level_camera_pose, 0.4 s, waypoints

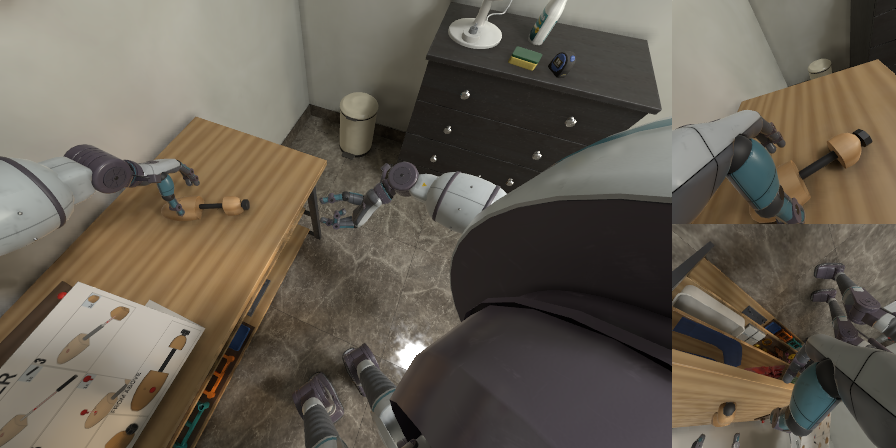R -31 691 400, -100 -2 1, -2 87 -50, 29, tips 21 24 153, 22 92 155, 9 55 93. L -459 662 440, 9 99 -12, -1 -12 -99, 97, tips 21 1 153, 30 -116 155, 6 -117 155. Base. Camera 750, 0 89 46, 100 0 0
R492673350400498501498587450029t500500500i500500500m500500500 L385666360509599488499488401097t500500500i500500500m500500500 B500500500

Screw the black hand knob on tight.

L378668359512599501505500400097
